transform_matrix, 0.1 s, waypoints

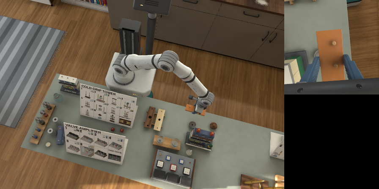R 187 561 954, -1 -13 -99, -100 7 0, 49. Base. Camera 824 285 2474, -39 -7 -92, -24 97 3
matrix: -0.072 -0.997 -0.012 0.187 -0.989 0.073 -0.131 0.561 0.131 0.002 -0.991 0.954; gripper: 0.049
base: 0.000 0.000 0.000

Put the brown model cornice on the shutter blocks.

matrix: -0.068 -0.998 -0.012 0.245 -0.988 0.069 -0.136 0.411 0.137 0.002 -0.991 1.024; gripper: 0.039
